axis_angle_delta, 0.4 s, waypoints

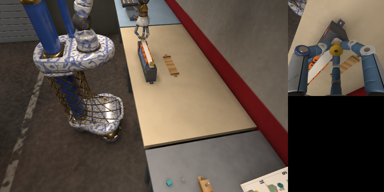R 437 51 994, 0 -1 -100, 99 11 0, 23, tips 0 -20 146, 18 9 146, -16 10 146. Base. Camera 225 -1036 1607, 14 65 -75, 98 -18 3

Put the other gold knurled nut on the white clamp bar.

position: 0.1 -0.1 -0.1; rotation: 0.00 -0.02 -1.00 50.3; gripper: 0.8; thumb: -0.1 0.7 -0.3; index: -1.6 -0.2 -0.6; middle: 1.3 -0.8 -0.7
base: 0.0 0.0 0.0
